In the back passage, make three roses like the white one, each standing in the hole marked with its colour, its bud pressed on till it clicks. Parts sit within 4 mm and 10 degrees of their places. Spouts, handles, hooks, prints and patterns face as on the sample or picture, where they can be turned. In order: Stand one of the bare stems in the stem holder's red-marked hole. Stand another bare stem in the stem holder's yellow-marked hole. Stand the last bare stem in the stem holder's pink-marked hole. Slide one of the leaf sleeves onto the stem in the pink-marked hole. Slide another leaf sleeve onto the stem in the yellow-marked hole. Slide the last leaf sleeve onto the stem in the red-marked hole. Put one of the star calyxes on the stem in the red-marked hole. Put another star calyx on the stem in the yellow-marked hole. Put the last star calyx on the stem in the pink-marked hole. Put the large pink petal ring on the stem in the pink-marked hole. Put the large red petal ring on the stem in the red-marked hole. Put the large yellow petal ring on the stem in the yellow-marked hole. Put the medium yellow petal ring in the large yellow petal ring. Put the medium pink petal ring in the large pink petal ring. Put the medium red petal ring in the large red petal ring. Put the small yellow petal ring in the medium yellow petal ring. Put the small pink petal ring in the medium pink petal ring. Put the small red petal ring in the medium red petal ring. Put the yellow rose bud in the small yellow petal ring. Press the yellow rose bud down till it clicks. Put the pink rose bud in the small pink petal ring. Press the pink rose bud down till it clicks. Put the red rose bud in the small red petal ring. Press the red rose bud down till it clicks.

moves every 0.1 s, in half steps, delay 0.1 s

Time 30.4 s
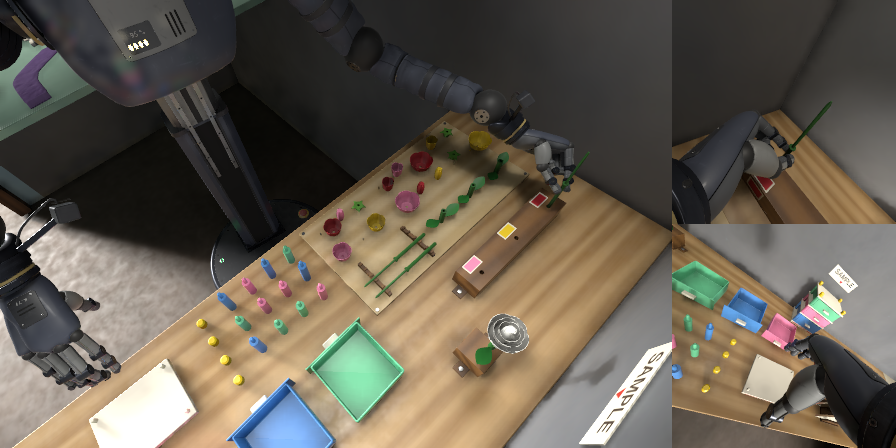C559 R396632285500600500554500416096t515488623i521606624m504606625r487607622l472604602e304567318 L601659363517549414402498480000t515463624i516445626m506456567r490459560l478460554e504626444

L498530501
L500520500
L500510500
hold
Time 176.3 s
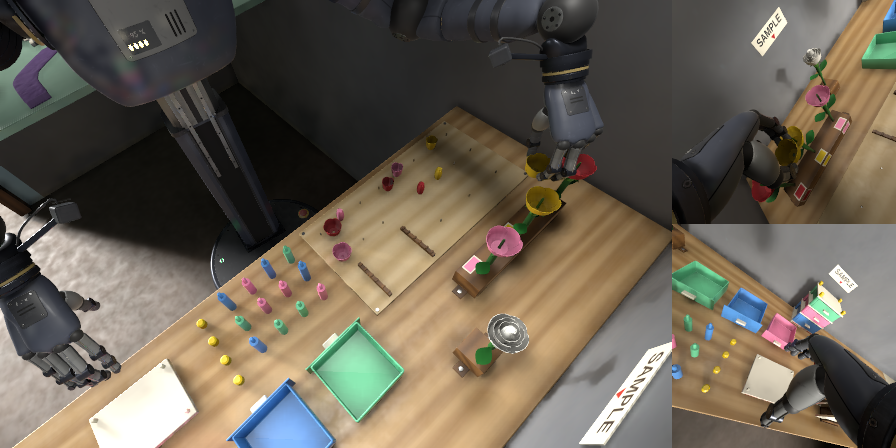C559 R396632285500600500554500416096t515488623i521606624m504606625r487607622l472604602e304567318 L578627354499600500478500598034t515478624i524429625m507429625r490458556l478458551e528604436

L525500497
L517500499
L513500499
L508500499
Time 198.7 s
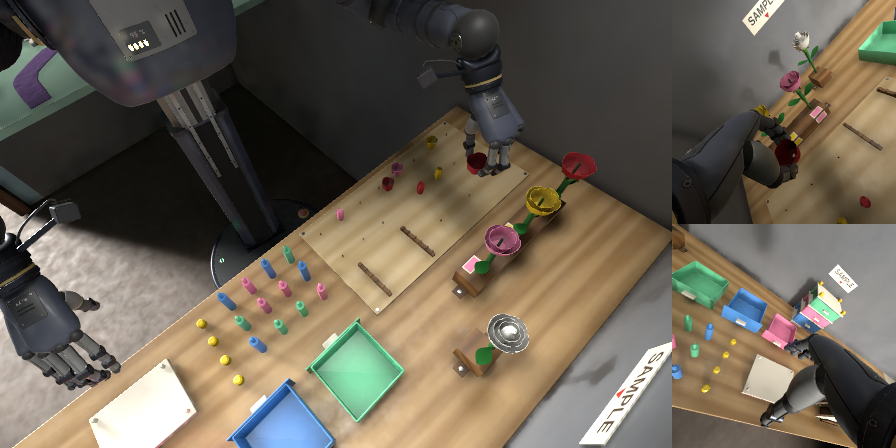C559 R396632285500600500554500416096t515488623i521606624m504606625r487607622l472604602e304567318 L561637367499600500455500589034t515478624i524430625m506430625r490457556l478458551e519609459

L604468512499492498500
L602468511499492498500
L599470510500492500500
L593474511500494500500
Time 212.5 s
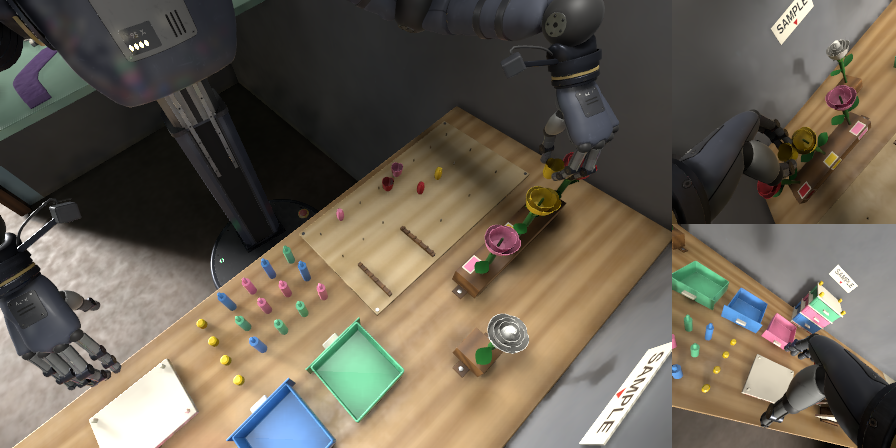C559 R396631285500600500554500416096t515488623i521606624m504606625r487607622l472604602e304567318 L581627349499600500461500592022t515472624i523436625m506435625r490457556l478458551e530600434

L490504463499496498500
L492506473t500492499
L493508485500498500500
L498510495
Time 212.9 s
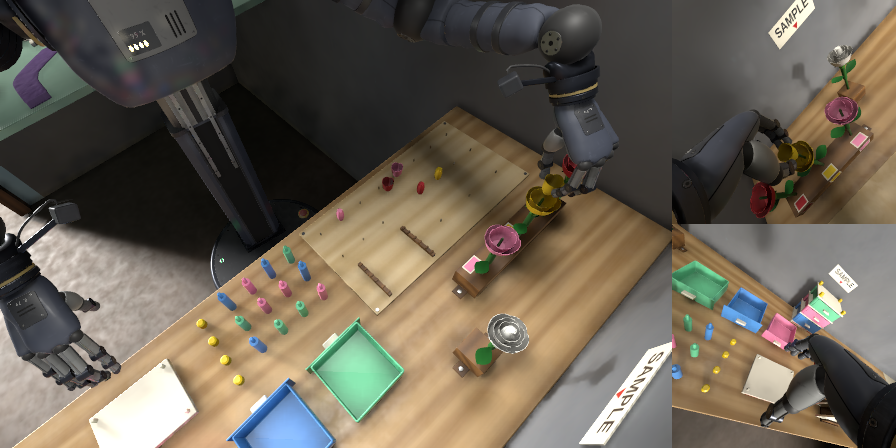C559 R396632285500600500554500416096t515488623i521606624m504606625r487607622l472604602e304567318 L579628343500600500459500591022t515473624i523436625m506435625r490457556l478458551e530601430

L500514500
L501516502
L500516500
L500516500
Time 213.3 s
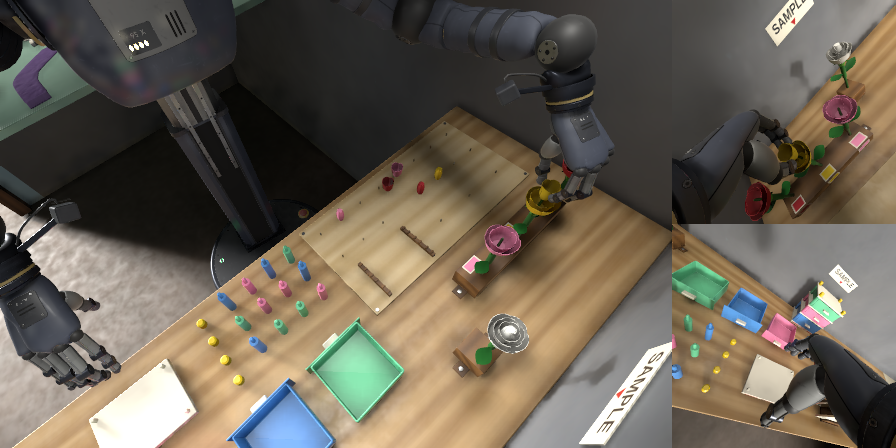C559 R396632285500600500554500416096t515488623i521606624m504606625r487607622l472604602e304567318 L579631343500600500459500591022t515472625i523436625m506435625r490457556l478458551e529602430

L500518500
L500516500
L499514498
L499508498
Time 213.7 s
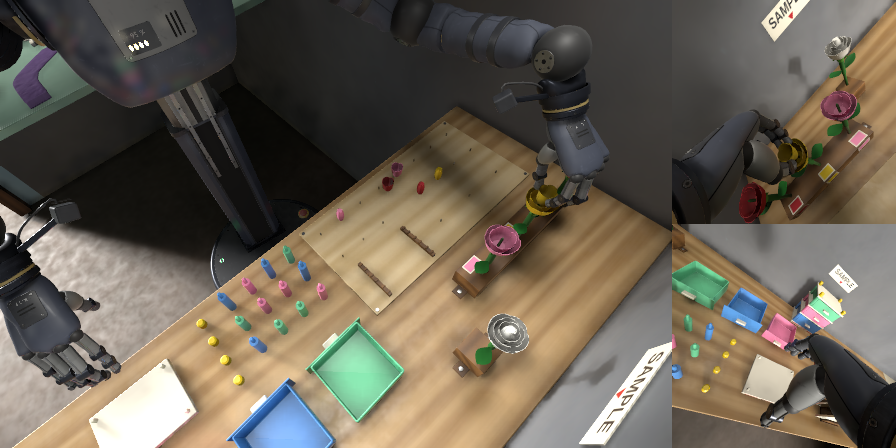C559 R396632285500600500554500416096t515488623i521606624m504606625r487607622l472604602e304567318 L579635343500600500459500591022t515472625i523436625m506435625r490457556l478458551e528604430

hold
hold
Lt500494499i500503500
Lt500498500i500501500m500501500
Lt500501500i500499500m500499500
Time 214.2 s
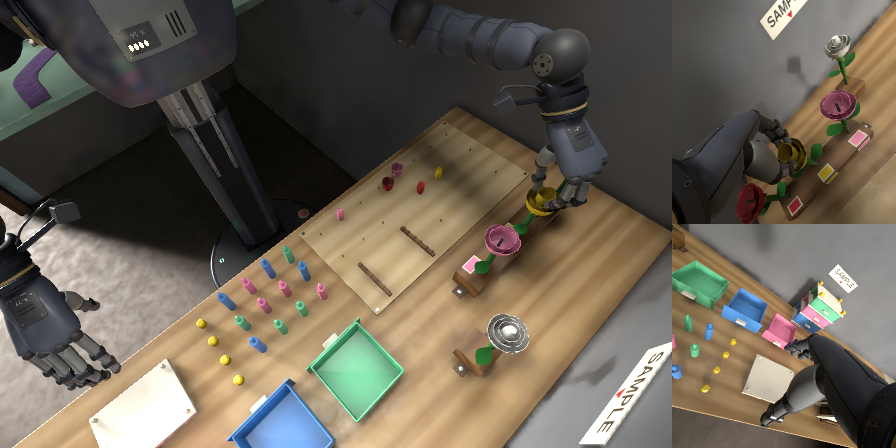C559 R396632285500600500554500416096t515488623i521606624m504606625r487607622l472604602e304567318 L579635343500600500459500591022t515473625i524435626m506435625r490457556l478458551e528604430

Lt500502500i500498500m500498500
Lt500503500i500496500m500496500
Lt500504500i500495500m500495500
Lt500505500i500494500m500495500r500502503l501502503
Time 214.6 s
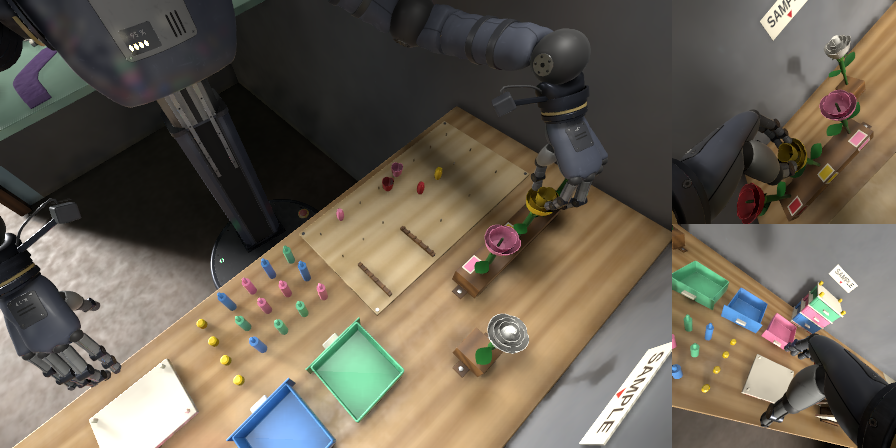C559 R396632285500600500554500416096t515488623i521606624m504606625r487607622l472604602e304567318 L579635343500600500459500591027t515475625i524433626m506433625r490457556l478458551e528604430

Lm500496500r500503504l500501503
Lr500502506l501502505
Lr500501503l500501503
L499498503r500500502l500500502
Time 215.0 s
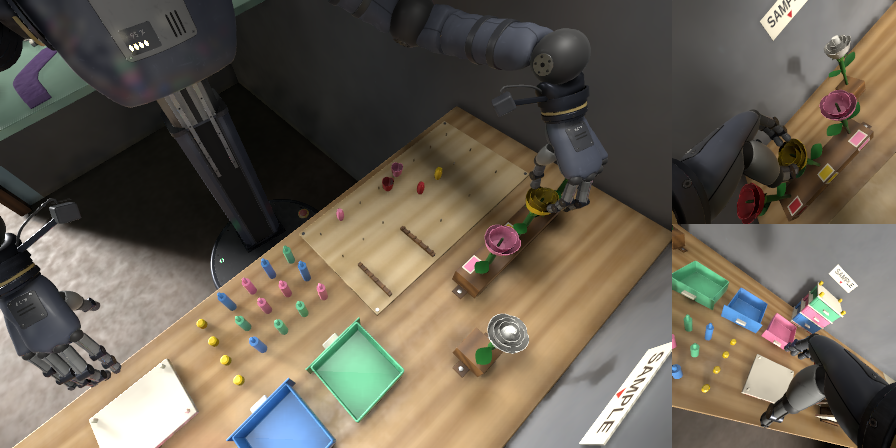C559 R396632285500600500554500416096t515488623i521606624m504606625r487607622l472604602e304567318 L579635343500600500459500591037t515480625i524427626m506427625r490460561l478460555e528604430

L499484503r500500502l500500502
L493472508
L474472529r500500502
L451486557t500499500r500500502l501500502
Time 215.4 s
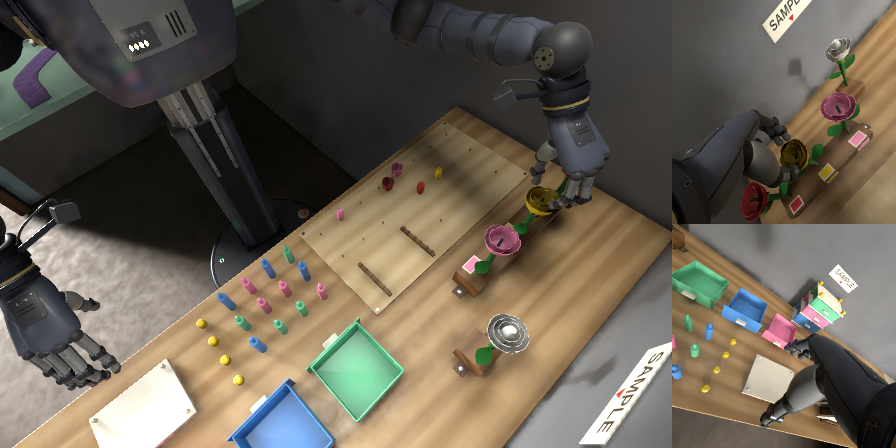C559 R396632285500600500554500416096t515488623i521606624m504606625r487607622l472604602e304567318 L578631344500600500459500591038t515480625i524427626m506427625r490460563l478460558e529603434

L437510570500498500500r500500502
L431532571r500500502
L428544568501496502500l500501501
L429548565501496502500e456516588
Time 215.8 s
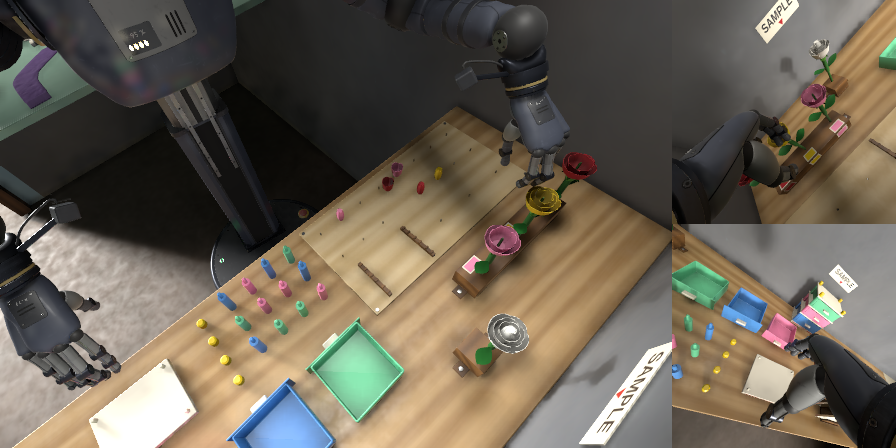C559 R396631285500600500554500416096t515488623i521606624m504606625r487607622l472604602e304567318 L564635359500600500457500590037t515479625i524427626m506427625r490460566l479460559e523606454

L430550565500496500500e450516584
L429552565500496500500e447514581
L429552567501496502500e443512577
L429550567501496502500
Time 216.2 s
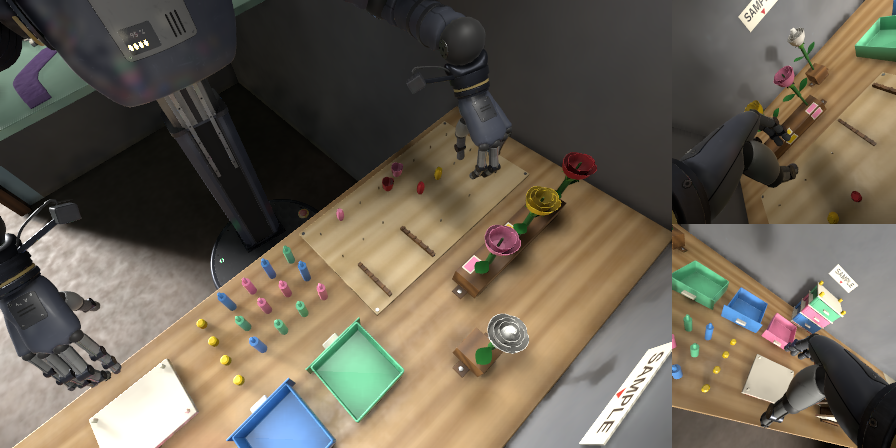C559 R396632285500600500554500416096t515488623i521606624m504606625r487607622l472604602e304567318 L549645372500600499454501589037t515479625i524427626m506427625r490460566l478461560e511609472

L429550567500496500500
L429552565502496499500
L430552565503496501500
L435550560
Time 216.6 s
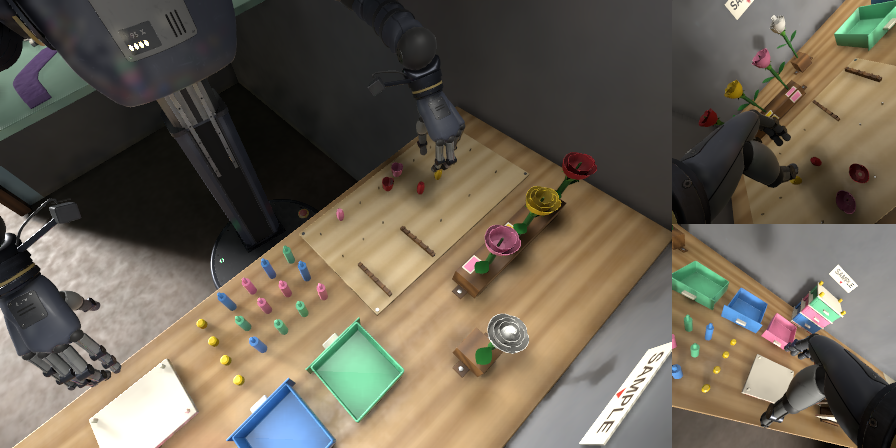C559 R396632285500600500554500416096t515488623i521606624m504606625r487607622l472604602e304567318 L533656386500600499451501587037t515479625i524427626m506427625r490460566l478461560e494611486

L446548551500498500500
L457542541
L472530526
L484518514
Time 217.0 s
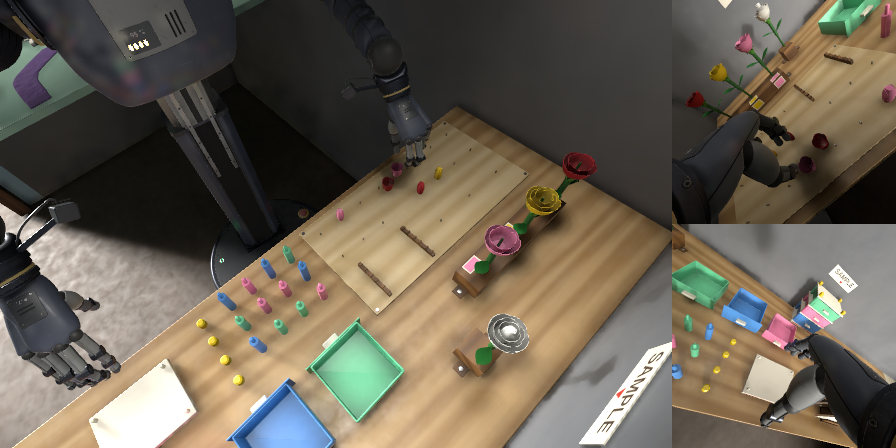C559 R396631285500600500554500416096t515488623i521606624m504606625r487607622l472604602e304567318 L523665396500600499450501587037t515479625i524427626m506427625r490460566l478461560e483610492

hold
hold
L500500500
hold
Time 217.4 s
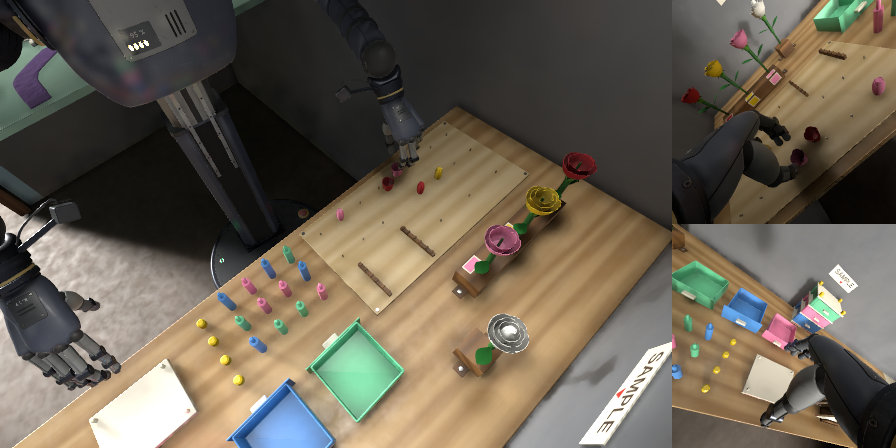C559 R396632285500600500554500416096t515488623i521606624m504606625r487607622l472604602e304567318 L521667398500600499450501587037t515479625i524427626m506427625r490460566l478461560e481610493

hold
L500512500
L501526502
L501536502501500502500
L503540501
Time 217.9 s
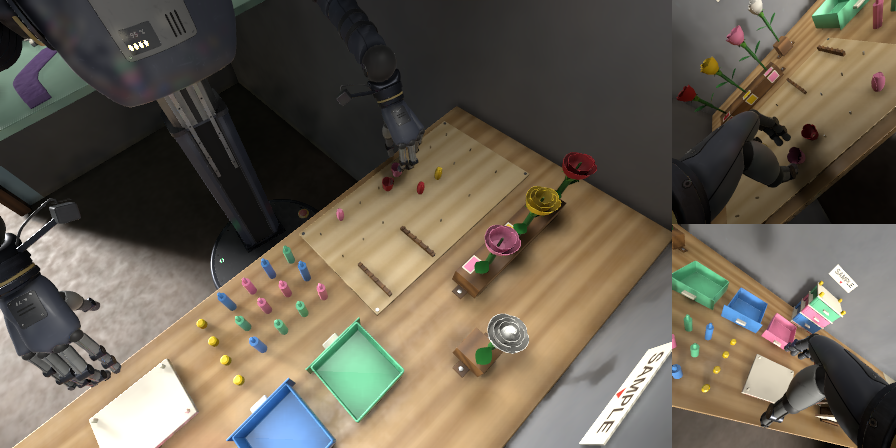C559 R396632285500600500554500416096t515488623i521606624m504606625r487607622l472604602e304567318 L521671398500600500450500587037t515479625i524427626m506427625r490460566l478461560e480610493

L502534499
L500524500
L498512501
L500504500
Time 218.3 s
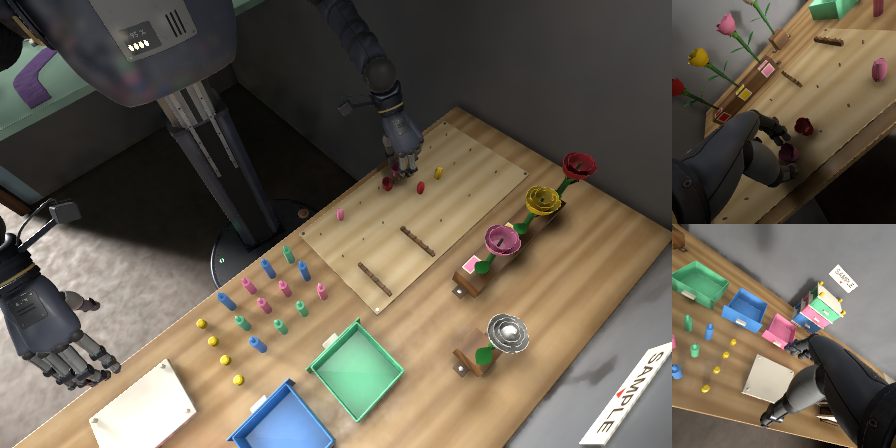C559 R396632285500600500554500416096t515488623i521606624m504606625r487607622l472604602e304567318 L521677398499600500450500587037t515479625i524427626m506427625r490460566l478461560e479612491

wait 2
Lt500494500i500505500m501504500
Li500506500m501505500
Lt500494500i500506500m500505500
Lt500494500i500506500m500505500
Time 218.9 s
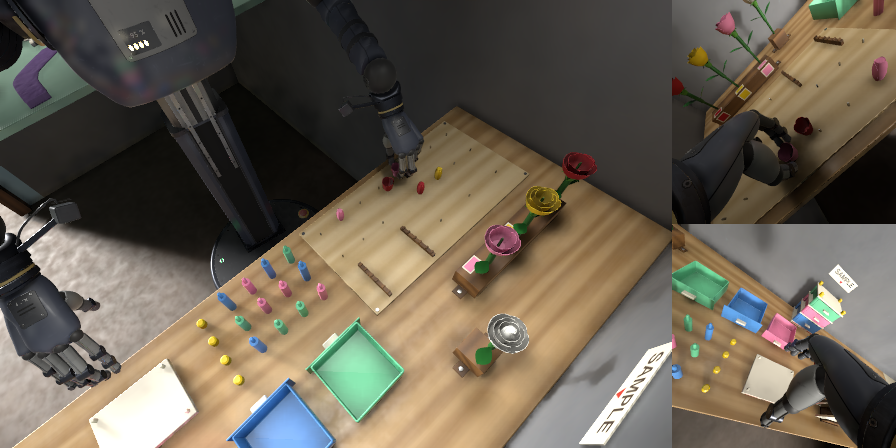C559 R396632285500600500554500416096t515488623i521606624m504606625r487607622l472604602e304567318 L521677398499600500450500587028t515474625i524432626m507431625r490460566l478461560e479612491

Lt500494500i500506500m500505500
Lt500499500i500501500m500505500
Lt501495498i500503499m500501499
Lt501490497i499504498m500502498r500500498l500499498
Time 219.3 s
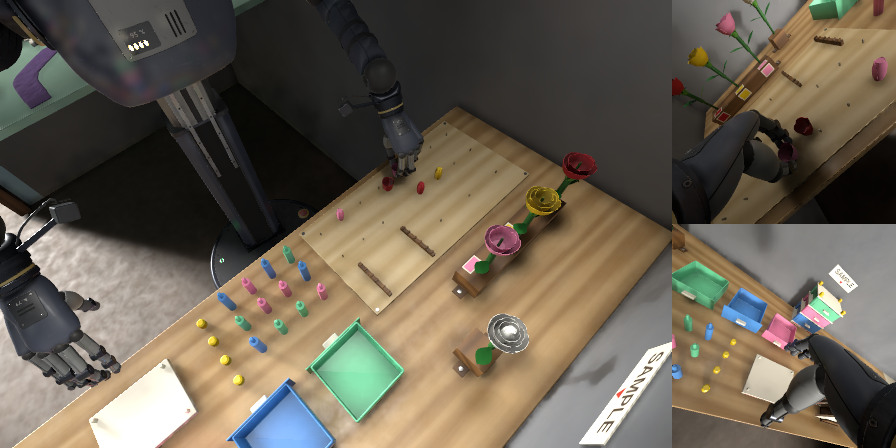C559 R396632285500600500554500416096t515488623i521606624m504606625r487607622l472604602e304567318 L521677398499600500450500587023t515473626i524435626m507434626r490460566l478461560e479612491

Lt501485496i499507498m500504498r500500497l501500497
Ll501499497
L500498500t502488497m499505498r500500497l501499497
L500484500m499506498r500500497
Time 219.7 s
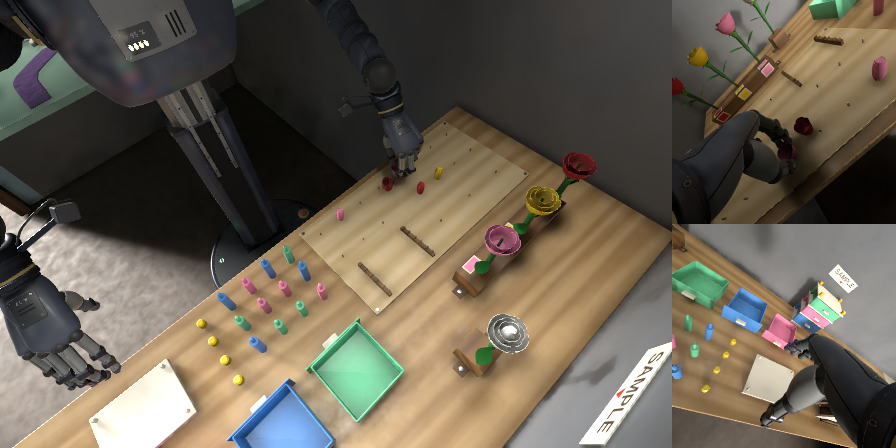C559 R396632285500600500554500416096t515488623i521606624m504606625r487607622l472604602e304567318 L521677398499600500450500587022t514471624i524435626m507434625r490460563l479461557e479612491

L500464500l500500498
L505438491r500500497l500500498
L511420480500498500500
L523418459500494500500t501488497r500499497l500499498
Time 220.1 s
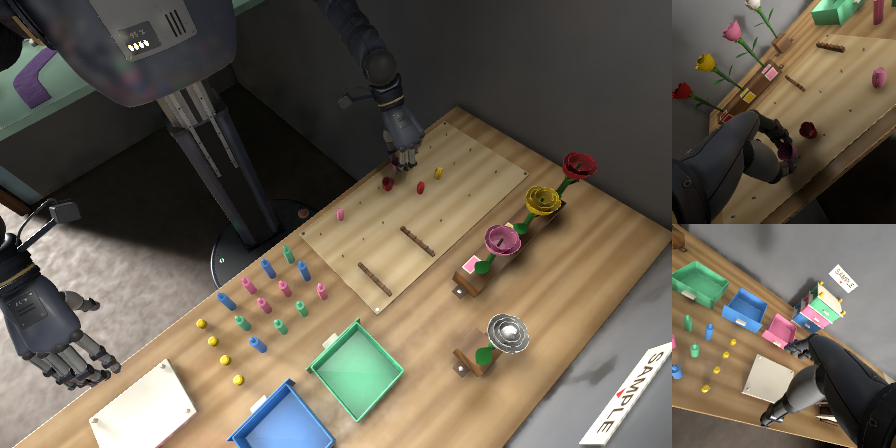C559 R396631285500600500554500416096t515488623i521606624m504606625r487607622l472604602e304567318 L522667397500600500450500587021t515471625i524435626m506434625r490460560l479460554e483610492

L535426438500492500500
L543434421500492500500r500499498l500499498
L545442416500492500500
L547444415500492500500
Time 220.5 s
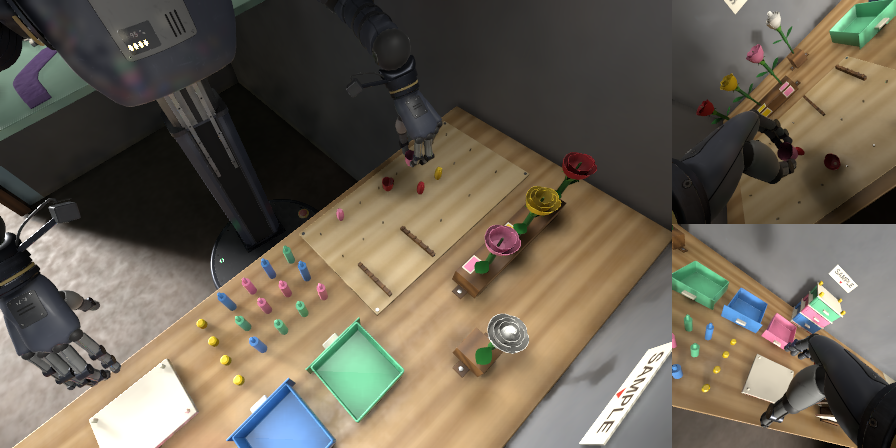C559 R396631285500600500554500416096t515488623i521606624m504606625r487607622l472604602e304567318 L529654385500600500446500584021t515471625i524435626m506434625r490459558l478459553e493614482

L545444416500492500500r499499499l500499499
L545444416500492500500
L547444415500490500500
L547444415500490500500
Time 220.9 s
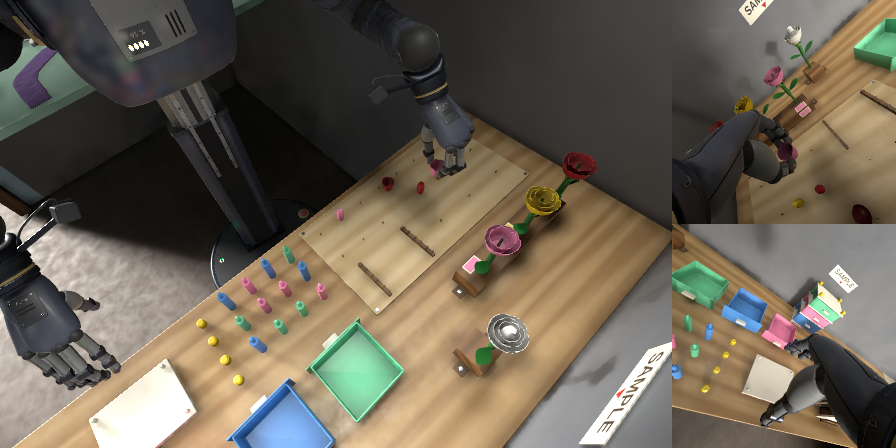C559 R396631285500600500554500416096t515488623i521606624m504606625r487607622l472604602e304567318 L540640365499600501440499580021t515471625i524435626m506434625r490458556l478458551e512617456

L545444416497492499500
L544450418497494499500
L540458425500494500500
L533472437
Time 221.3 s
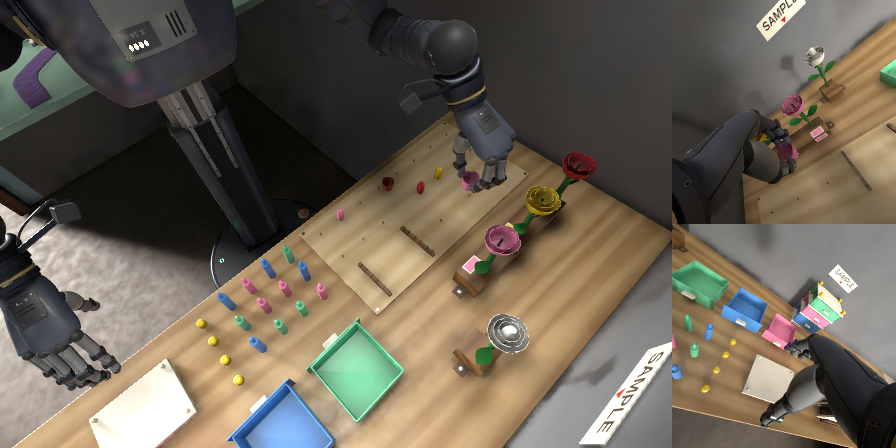C559 R396632285500600500554500416096t515488623i521606624m504606625r487607622l472604602e304567318 L549630349499600500436499577021t515471625i524435626m506434625r490458556l478458551e518616439

L528484450
L519494465
L513498476
L510500482497500499500
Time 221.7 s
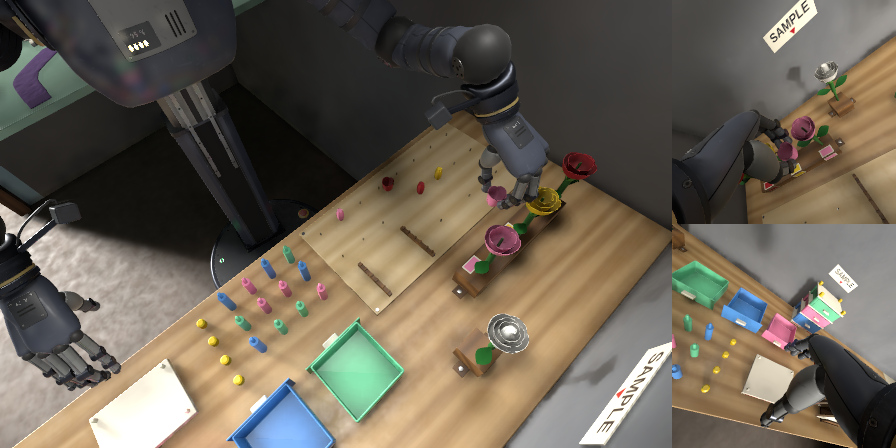C559 R396632285500600500554500416096t515488623i521606624m504606625r487607622l472604602e304567318 L555626338499600501435499576021t515471625i524435626m506434625r490458556l478458551e521612426

L507500486
hold
L502500499
hold
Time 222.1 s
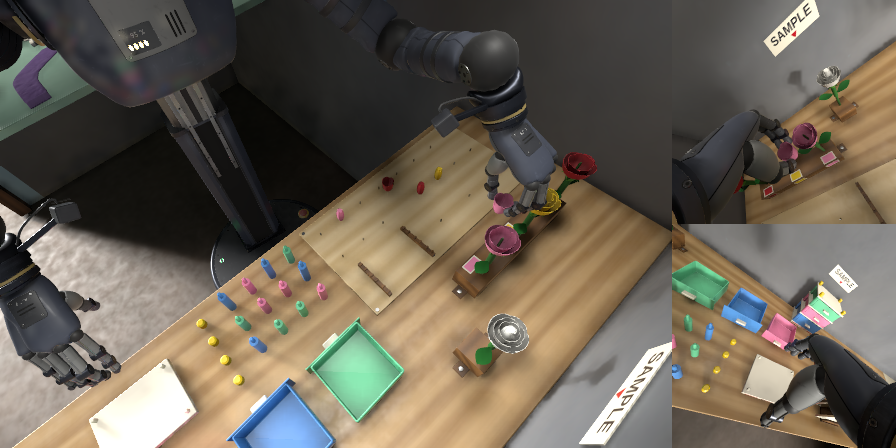C559 R396632285500600500554500416096t515488623i521606624m504606625r487607622l472604602e304567318 L557626335499600500435500576021t515471625i524435626m506434625r490458556l478458551e521612423

hold
L500500500
hold
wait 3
L500500496500498500500t500488497i499508498m500504499r500499499
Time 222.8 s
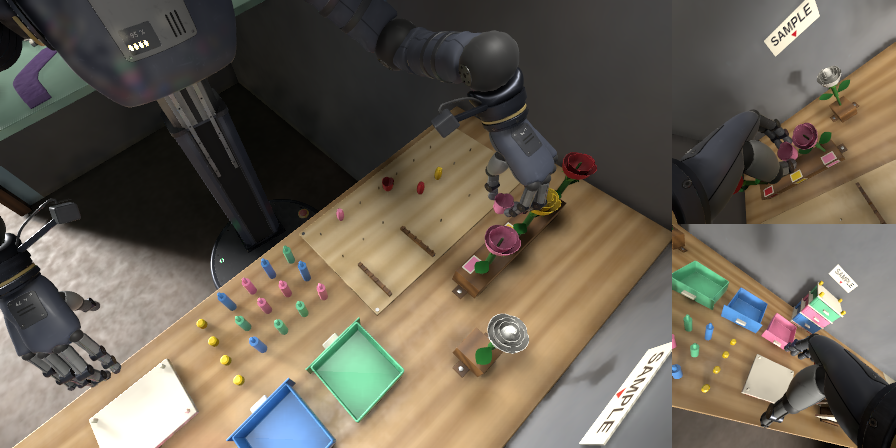C559 R396632285500600500554500416096t515488623i521606624m504606625r487607622l472604602e304567318 L557627335499600500435500576021t515471625i524435626m506434625r490458556l478458551e521612424

L500500489
L500500476500496500500
L501502464500494500500
L502502460500492500500
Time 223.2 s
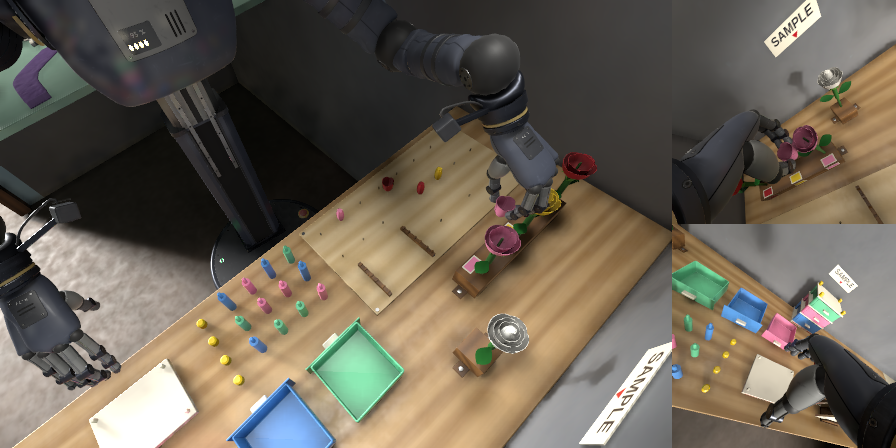C559 R396631285500600500554500416096t515488623i521606624m504606625r487607622l472604602e304567318 L557627333499600500433500575021t514471625i524435626m506434625r490457556l478458551e521612421

L500504461499492498500
L500506471
L500508485500498500500
L500510496500498500500
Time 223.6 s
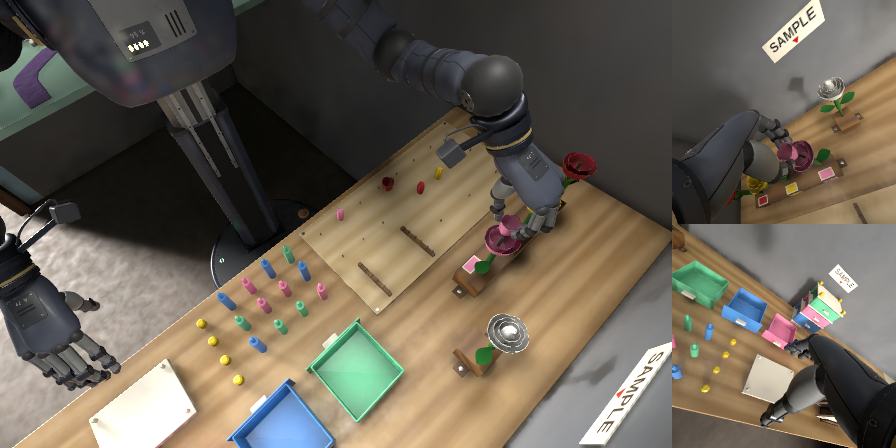C559 R396632285500600500554500416096t515488623i521606624m504606625r487607622l472604602e304567318 L557628324500600500430500571021t514471625i524435626m506434625r490457556l478458551e519611413

L500514500
L500516500
L500516500t503488497m500505498
L500516500
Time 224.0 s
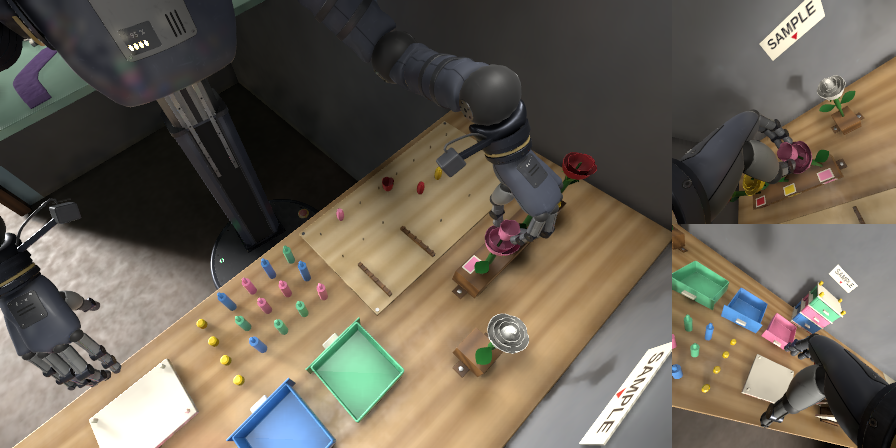C559 R396632285500600500554500416096t515488623i521606624m504606625r487607622l472604602e304567318 L557631324500600500429500571021t514471625i524435626m506434625r490457556l478458551e518612413

L501518502
L501516502
L501514502
hold
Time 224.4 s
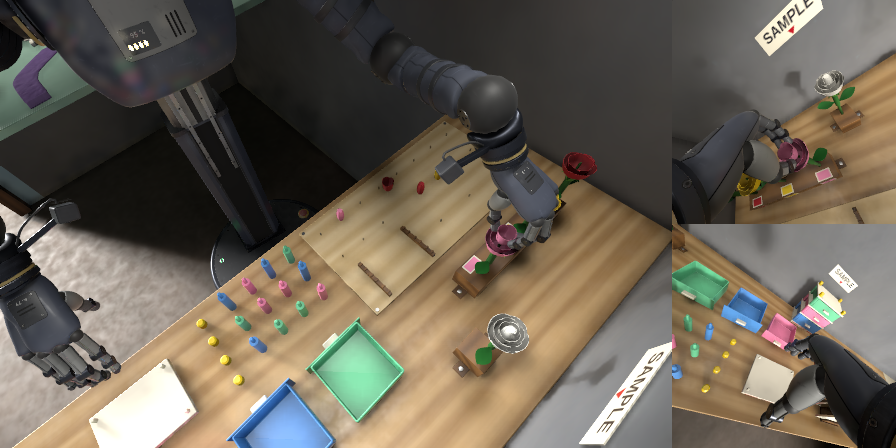C559 R396632285500600500554500416096t515488623i521606624m504606625r487607622l472604602e304567318 L558634324500600500429500571021t515471625i524435626m506434625r490457556l478458551e518613414

hold
L500500500
hold
Lt501491498i499506499m500504499
Lt500497500i500502500m500501500
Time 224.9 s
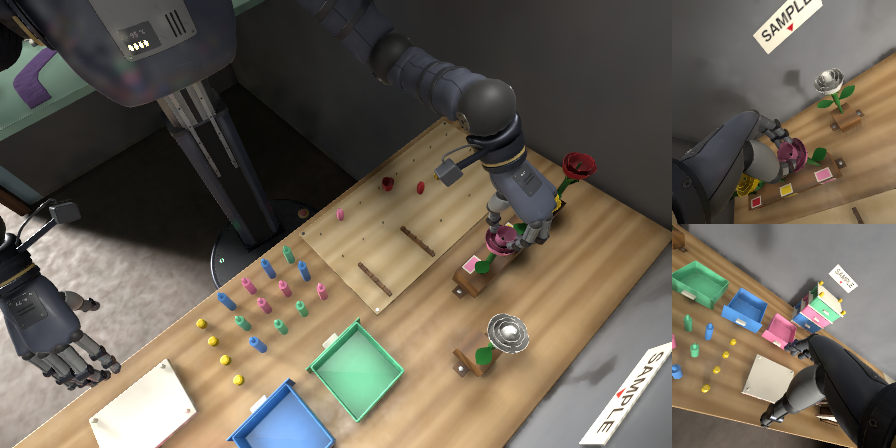C559 R396632285500600500554500416096t515488623i521606624m504606625r487607622l472604602e304567318 L558635324500600500429500571022t515471625i524435626m506434625r490457556l478458551e518613414

Lt500501500i500499500m500499500
Lt500502500i500498500m500498500
Lt500503500i500496500m500496500
Lt500504500i500496500m500496500
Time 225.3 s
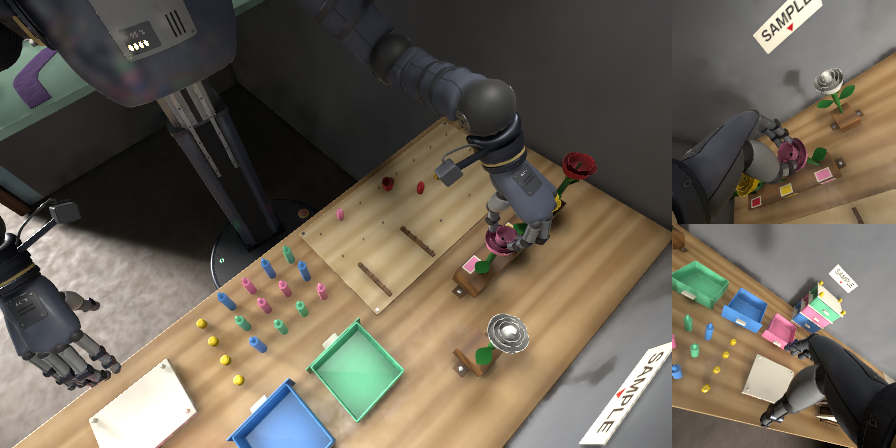C559 R396632285500600500554500416096t515488623i521606624m504606625r487607622l472604602e304567318 L558635324500600500429500571026t514474625i524433626m506432625r490457556l478458551e518613414

Lt500506500i500494500m500495500r500501504l501502503
Lr500501503l501503504
Lr500502507l500501504
Lr500501504l501502503
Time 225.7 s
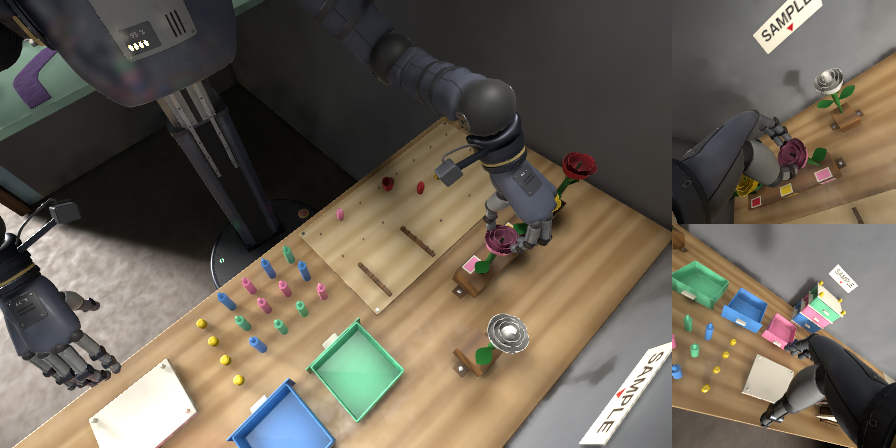C559 R396632285500600500554500416096t515488623i521606624m504606625r487607622l472604602e304567318 L558635324500600500429500571037t514479625i524427626m506427625r490459560l478460554e518613414

Ll501502503
Lr500500502l501501503
L500498500r500500502
L499484503r500500502
L494472507r500500502l500500501
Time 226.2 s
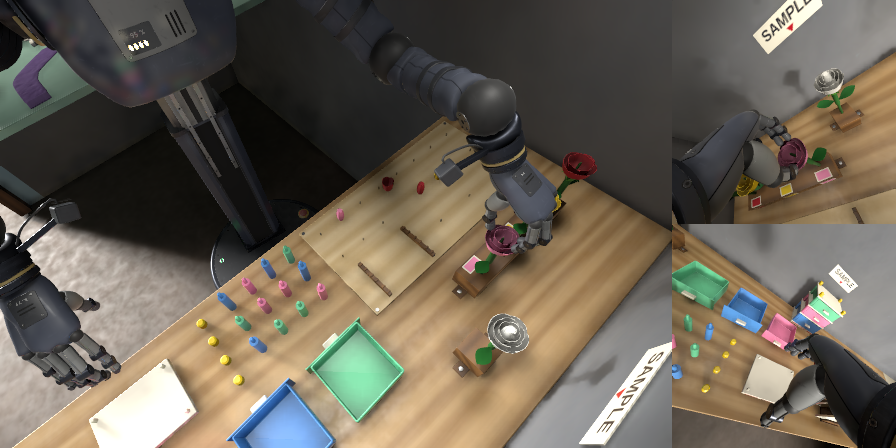C559 R396632285500600500554500416096t515488623i521606624m504606625r487607622l472604602e304567318 L558635324500600500429500571038t514480625i524427626m506427625r490460564l479461558e518613414

L476472530l500500501
L457486555500502500500l500500501
L447508572500506500500r500500501
L446530579500508500500
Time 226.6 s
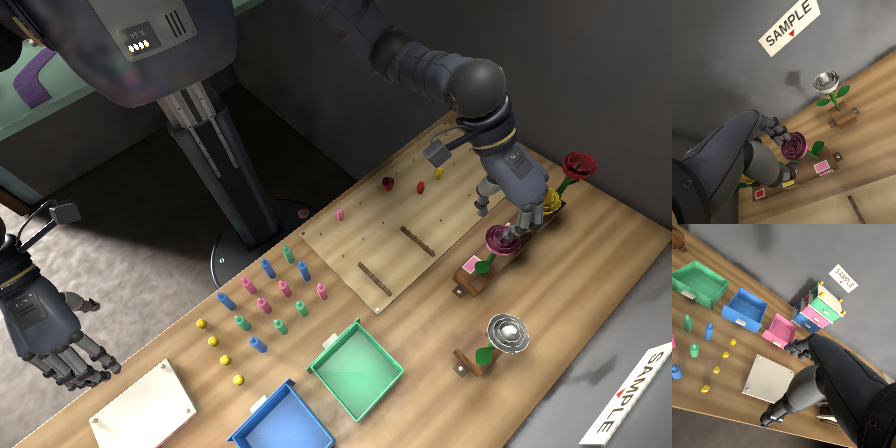C559 R396632285500600500554500416096t515488623i521606624m504606625r487607622l472604602e304567318 L553630330500600500430501571038t514480625i524427626m506427625r490460565l479461559e518614419

L447544581501510502500
L450550578501512502500
L451550577501512502500
L450550578502512499500
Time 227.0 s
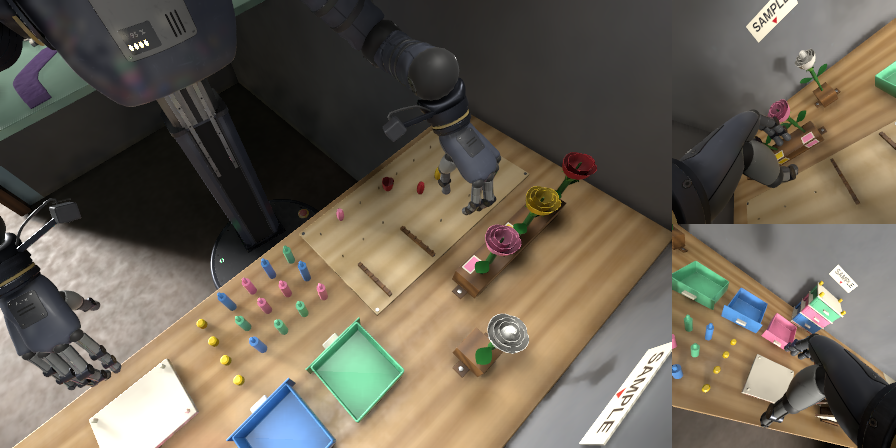C559 R396632285500600500554500416096t515488623i521606624m504606625r487607622l472604602e304567318 L540640349500600499436501577038t514480625i524427626m506427625r490460566l478461559e512620445

L450550578502512499500
L450552580501512502500
L452552579501512502500
L451550577500512500500
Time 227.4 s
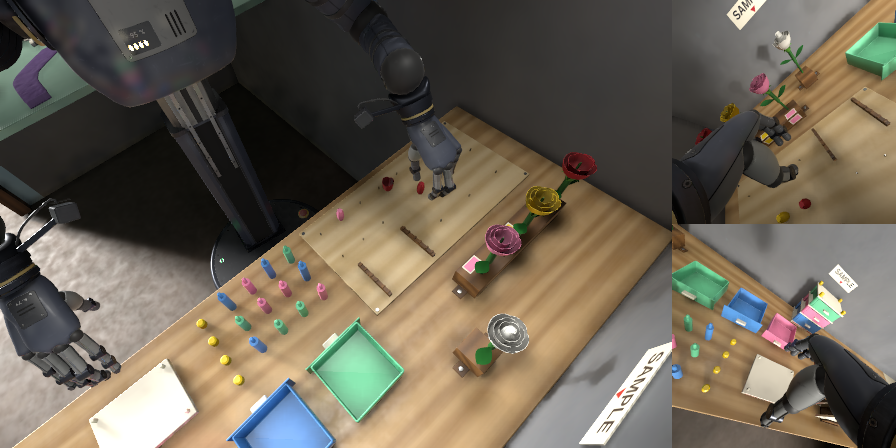C559 R396632285500600500554500416096t515488623i521606624m504606625r487607622l472604602e304567318 L529651366500600500443500582038t514480625i524427626m506427625r490460566l478461559e504618467

L452550574500510500500
L453552572500510500500
L462548561
L471540546
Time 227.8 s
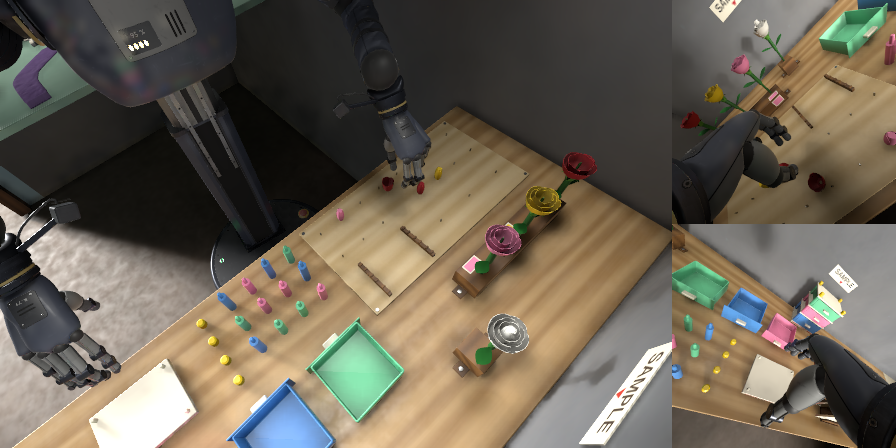C559 R396632285500600500554500416096t515488623i521606624m504606625r487607622l472604602e304567318 L518661381500600499450501586038t514480625i524427626m506427625r490460566l478461559e494613484

L482526528503502501500
L490516516
hold
hold
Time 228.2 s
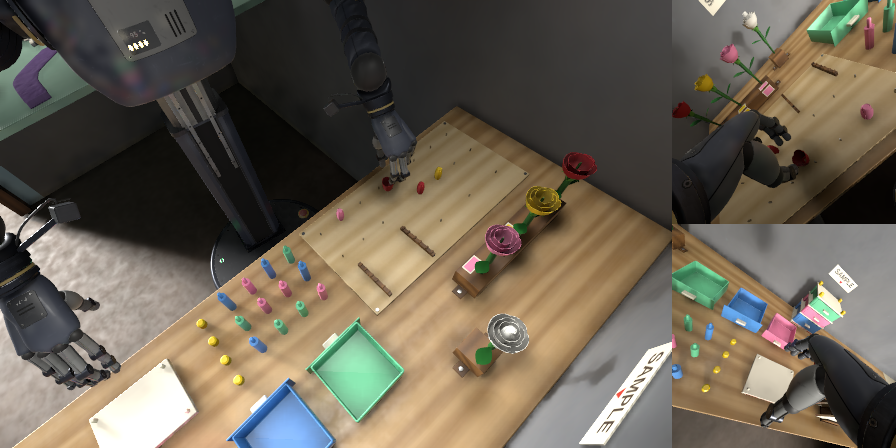C559 R396632285500600500554500416096t515488623i521606624m504606625r487607622l472604602e304567318 L515667387500600500451500587038t514480625i524427626m506427625r490460566l478461559e490611487

L500500500
hold
hold
L500512500
L502526499
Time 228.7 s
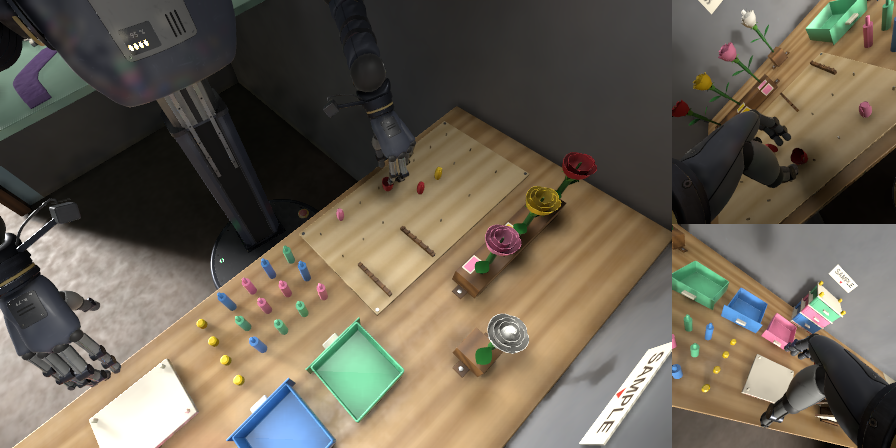C559 R396632285500600500554500416096t515488623i521606624m504606625r487607622l472604602e304567318 L515667387500600500451500587038t514480625i524427626m506427625r490460566l478461559e490611487

L502536499498500501500
L500540500
L500536500
L500526500
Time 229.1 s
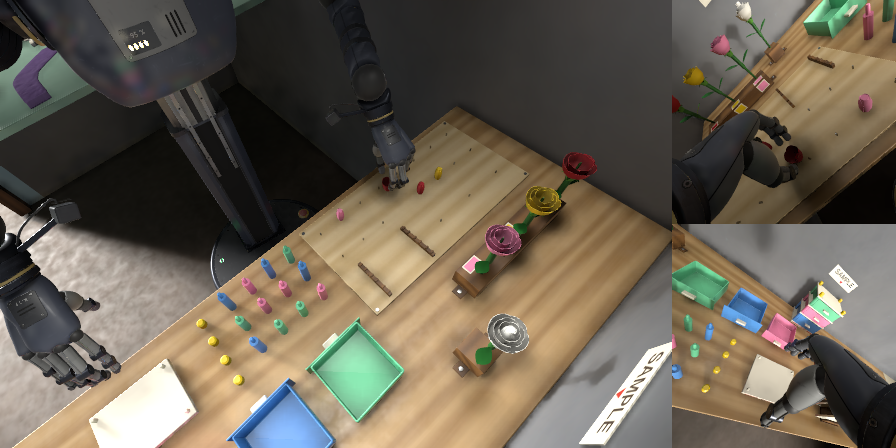C559 R396632285500600500554500416096t515488623i521606624m504606625r487607622l472604602e304567318 L515675387499600500451500587038t514480625i524427626m506427625r490460566l478461559e488614486

L500514500
hold
hold
hold
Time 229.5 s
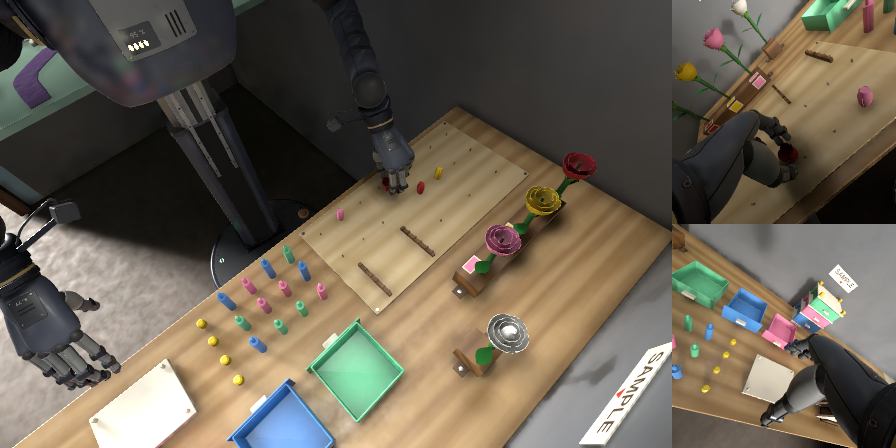C559 R396632285500600500554500416096t515488623i521606624m504606625r487607622l472604602e304567318 L515677387499600500451500587038t514480625i524427626m506427625r490460566l478461559e487615486

Lt501493500i499508500m500505500
hold
Lt501493499i499508499m500505500
Lt500494499i500508499m500505500
Lt500495500i500507500m500505500
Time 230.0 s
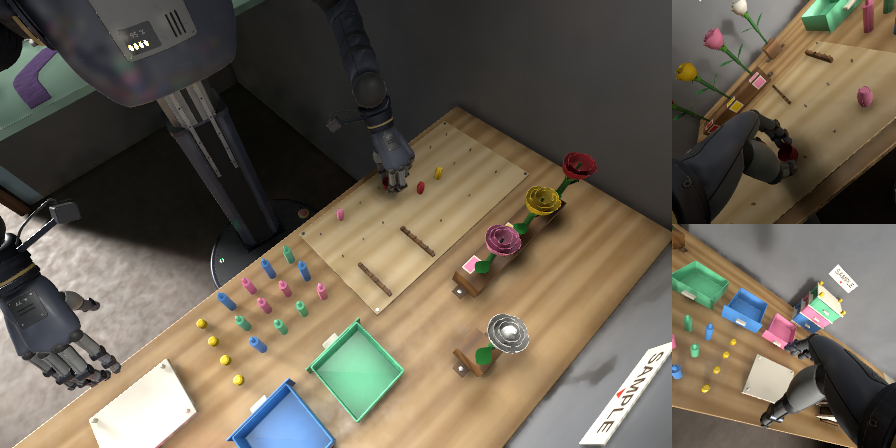C559 R396632285500600500554500416096t515488623i521606624m504606625r487607622l472604602e304567318 L515677387499600500450500587024t515473624i524435626m506433625r490460566l478461559e487615486

Lt500501500i500501500m500505500
Lt500498499i500502499m500501499
Lt501492498i499504498m500502499r500500499l500500499
Lt501487497i499506498m500503498r500500497l501500497
